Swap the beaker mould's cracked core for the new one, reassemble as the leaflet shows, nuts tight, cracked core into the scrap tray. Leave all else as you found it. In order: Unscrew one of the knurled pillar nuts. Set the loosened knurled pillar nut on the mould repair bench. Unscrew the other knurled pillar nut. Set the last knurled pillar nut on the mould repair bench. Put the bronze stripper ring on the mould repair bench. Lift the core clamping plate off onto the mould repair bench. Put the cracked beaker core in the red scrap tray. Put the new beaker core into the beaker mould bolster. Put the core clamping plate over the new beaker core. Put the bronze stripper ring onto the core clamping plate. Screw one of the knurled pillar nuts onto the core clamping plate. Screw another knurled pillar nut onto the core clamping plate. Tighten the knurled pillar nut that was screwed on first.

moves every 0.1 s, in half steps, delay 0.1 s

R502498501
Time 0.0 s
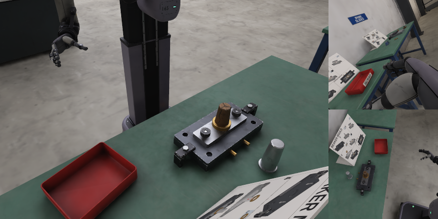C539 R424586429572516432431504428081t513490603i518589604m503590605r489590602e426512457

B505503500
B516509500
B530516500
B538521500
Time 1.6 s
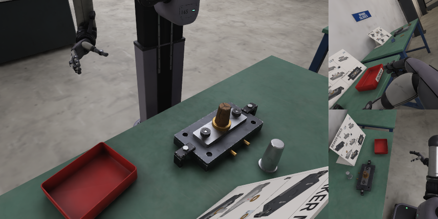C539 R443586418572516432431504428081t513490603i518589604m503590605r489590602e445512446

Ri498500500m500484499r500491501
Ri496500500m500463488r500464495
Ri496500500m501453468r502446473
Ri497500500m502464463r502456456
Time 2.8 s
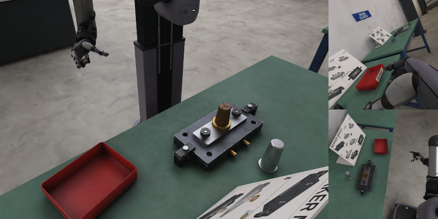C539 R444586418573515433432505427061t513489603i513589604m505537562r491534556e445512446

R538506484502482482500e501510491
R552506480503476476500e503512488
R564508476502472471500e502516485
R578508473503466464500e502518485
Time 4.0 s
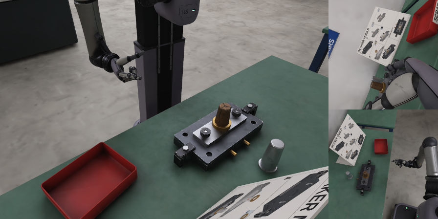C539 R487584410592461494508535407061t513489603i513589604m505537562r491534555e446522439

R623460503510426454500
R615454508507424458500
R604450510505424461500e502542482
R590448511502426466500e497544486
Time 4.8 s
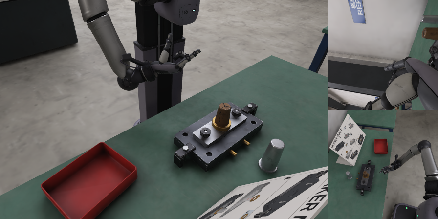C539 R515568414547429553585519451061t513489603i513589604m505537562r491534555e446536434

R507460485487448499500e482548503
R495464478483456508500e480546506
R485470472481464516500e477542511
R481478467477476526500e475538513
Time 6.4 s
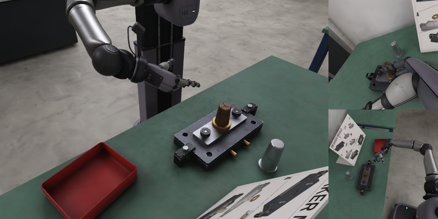C539 R512579383565535567561528426061t513489603i513589604m505537562r491534555e438545437

R470502423447524521500e486524508
R467496428452522520500
R466492437459520517500
R472488447466518514500
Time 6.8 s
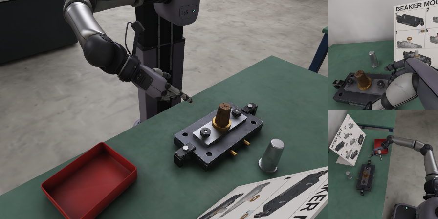C539 R507580370566559546549512414061t513489603i513589604m505537562r491534555e437548438

R474488458471514513500
R481488467476512509500
R486492477484508507500
R493494489491504504500
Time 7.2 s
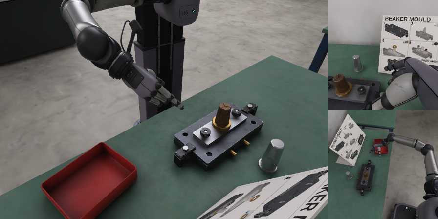C539 R504579363566568532542502409061t513489603i513589604m505537562r491534555e436547439

hold
hold
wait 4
R502496504
hold
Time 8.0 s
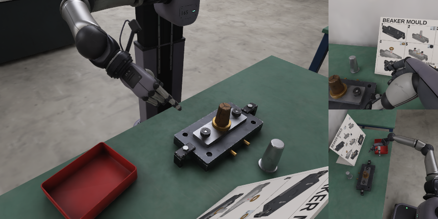C539 R503579363565570530542500409061t513489603i513589604m505537562r491534555e436547439

hold
hold
R512506503496500507500t500503501i500497501
R523516505491498515500t500511501i500489501
R538526507484494526500t500511501
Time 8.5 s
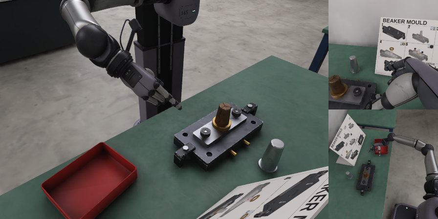C539 R504579363564571530542500409059t513491604i513587604m505537562r491534555e436547439

R549534509481492535500t500512500i500487500
R556538509479490538500t500511500i500488500
R557540510477490540500t500511500i500494500
R557542510476490539500t500507500i500494500
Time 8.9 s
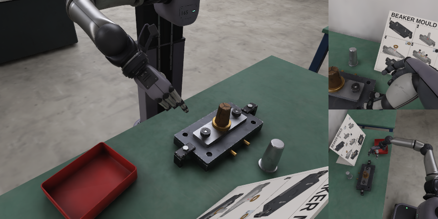C539 R511585364548584524546499411035t513506605i513571605m505537562r491534555e440545436

R557542510475490541500t500504500
R557544510476492542500t500504500i500494500
R557542510476492542500t501519497i501480497m500500498r500500498
R557542510477490540500t500504500i500495500m500500499r501500500
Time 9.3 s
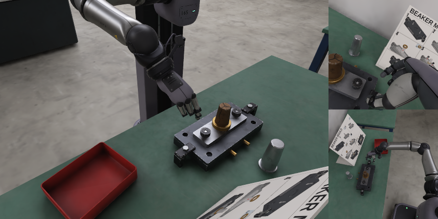C539 R519593365526595514551499414025t513513605i513565605m505537562r491534555e446541432

R555542510476490539500t500496500i500505500m500500501r500500501e555482473
R546536510479492534500m500500501r500500501
R537530509483494527500
R523518505
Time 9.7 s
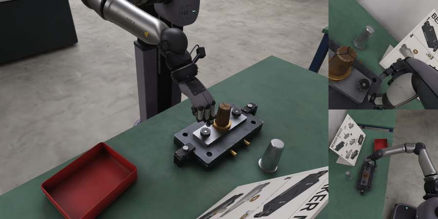C539 R527600365505600503555500417025t513513604i513565605m505537562r492534556e455538428

R512508503495498509500
hold
hold
hold
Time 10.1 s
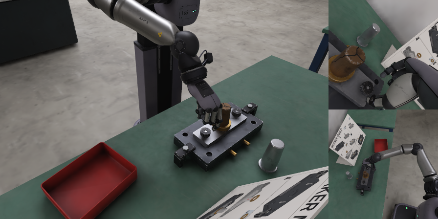C539 R529602366500600500556500417027t513512604i513566605m505537562r492534556e457538427

R501518503
R502536501500498500500
R502548501
R502546501
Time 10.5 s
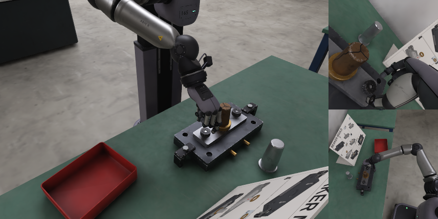C539 R529607366500600500557500418027t513512604i513566605m505537562r492534556e458539427

R502532501
hold
hold
hold
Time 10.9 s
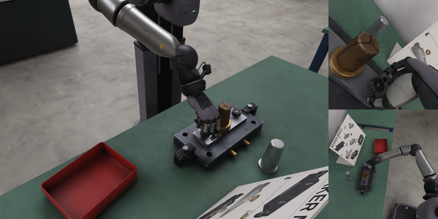C539 R529611365500600500557500418027t513512604i513566605m505537562r492534556e459540426

hold
Rt500505500i500496500
Rt500513500i500489500
Ri500489500
Rt500511500i500489500
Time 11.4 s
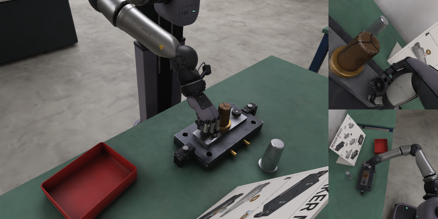C539 R529611365500600500557500418014t513520605i513558605m505537562r492534556e459540426

Rt500503499i500497499
Rt501514496i502487496m500500498r500500498
Rt502523491i503478491m500500497
Rt502525490i503477490r500500497
Rt502528489i505474489m500500497
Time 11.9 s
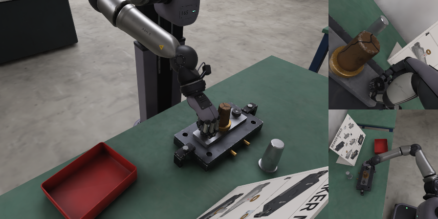C539 R529611365500600500557500418012t513522604i512556605m505537560r492534554e459540426

Ri505474490r500500498
Rm500500497r500500498
Rr500500498
R501498503500496500500
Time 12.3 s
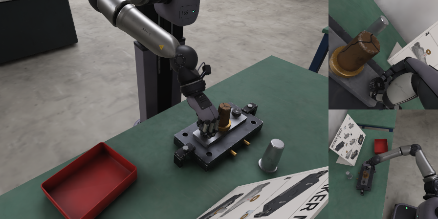C539 R529611365500600500557500418011t513522604i512556605m506537557r492534551e459540426

R501498503500484500500m500500498r500500498
R501498503500468500500
R501498503500458500500
R501498503500452500500i505474489m500501498r500501498
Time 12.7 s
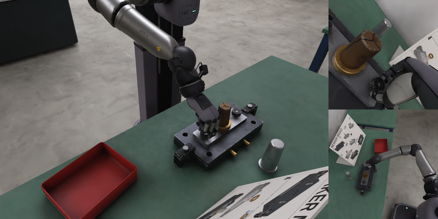C539 R529611365500600500568500426011t513523604i512556605m506537555r492534549e458541426

R501498503500452500500
R501498503500450500500
R501498503498450499500
R501498503498452499500r500501499
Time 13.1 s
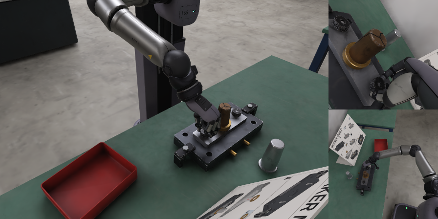C539 R529611365500600500585500447012t513523604i512556605m506538553r492535547e458545426

R501498503498466499500
hold
hold
hold
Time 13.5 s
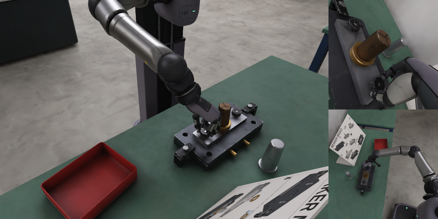C539 R529611365500600500592499460012t513523604i512556605m506538553r492536547e458547426

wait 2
R501496503t500514496i502486496
Rt500499500i500499500
R501496503500502500500t500499500i500501500
R497498505500506500500t500498500i500503500
R491498506500512500500t500497500i500503500
R488498509499516502500t500492500i500507500m500499502r500499502
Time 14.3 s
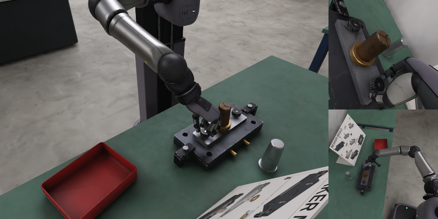C539 R529611366500600500591500459016t513520604i512560605m506538553r492536547e458547426

R480496513499518502500t500490500i501511500m500500505r500499504
R477496519500518500500i501510499m500500505r500500505
R482496529i501508499m500500505r500499505e467498515
R487498537m500499504r500499504
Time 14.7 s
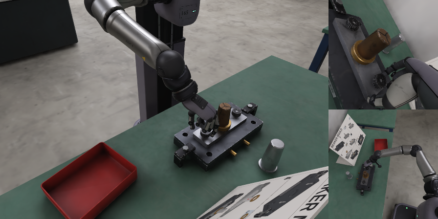C539 R526610368500600500587500450032t513511604i513573605m506537558r492535551e453545428

R485498543i500498500m500499504r500499504
R481496542i501493501
R477496526i500490501
R476498504i500488501
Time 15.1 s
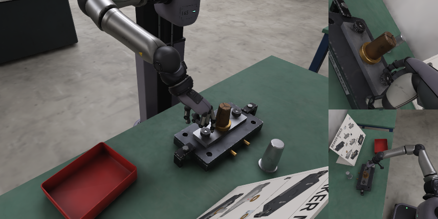C539 R524610374500600500586500449035t513510604i514578604m506536562r492534555e448545431

R486498482i499491500
R495498466i499493500
R499500460
R501500456i498502501
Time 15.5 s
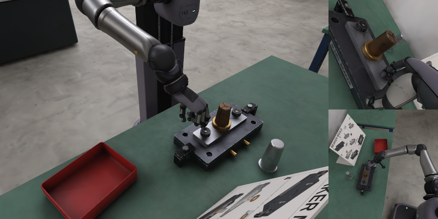C539 R521610372500600500586500449026t513510604i515561605m506536562r492534555e449545430

R510502457i497509501
R522502460i496514502
R530502478i496518501
R531502500i497521501
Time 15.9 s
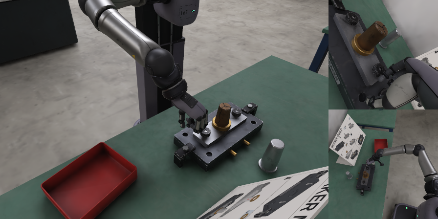C539 R521610365501600500586499449025t513510604i512559605m506536562r492534555e453545428

R520500522i499515499
R505496534i501503500
R500496538i502495500
R499498539i502493500
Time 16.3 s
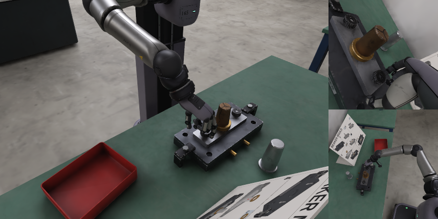C539 R525610368500600500586500449034t513510604i511577605m506536562r492534555e452544428

R494500541i502489500
R482498541i502486501
R475498525i502485501
R475498503500502500500i501486500
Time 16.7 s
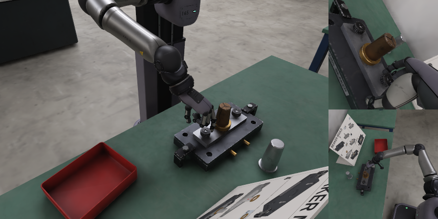C539 R524610374500600500586500449032t513510604i513572605m506536562r492534555e448544431

R487498483
R498498468i499502500
R502498466i499505500
R503498462i498510501
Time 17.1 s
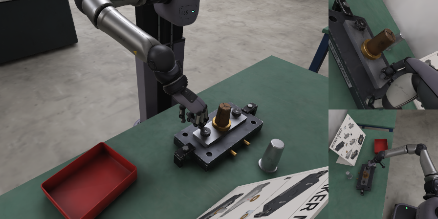C539 R521610372500600500586500449025t513510604i515558604m506536562r492534555e449544430

R510500457i497515501
R522502460i497518501e536510480
R531502477i497521501
R532502501i498520500
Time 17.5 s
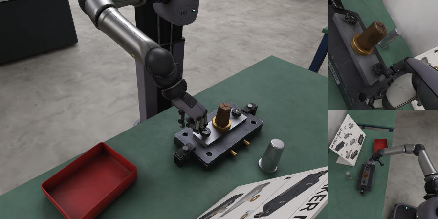C539 R521610365501600500586499448027t513510604i512564605m506536562r492534555e453545428

R518498520i500509499
R504496535i501496500
R499498539i502492500
R499498539i501492500
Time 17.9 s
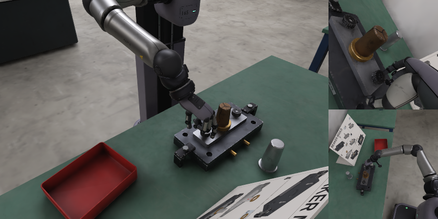C539 R525610368500600499586499448034t513510604i511577605m506536562r492534555e452544428

R494500541i502489501
R482498541i502487501
R473498525i502485501
R475500503i500486500
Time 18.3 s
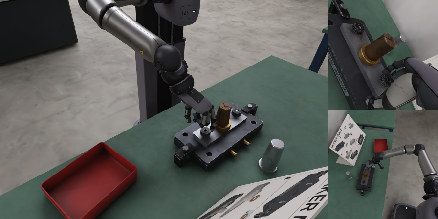C539 R524610374500600499586499449032t513510604i514573605m506536562r492534555e448544431

R486498482
R498498468i499502500
R502498466i499506500
R504498463i498510500
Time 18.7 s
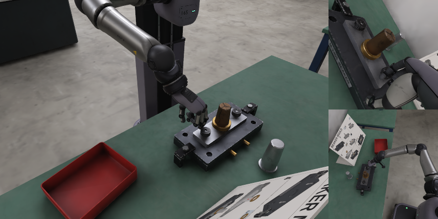C539 R521610371500600500586500448025t513510604i514558605m506536562r492534555e449544430

R512500458i498515501
R522502460i497518501
R531502477i498521501
R532502501i499520500
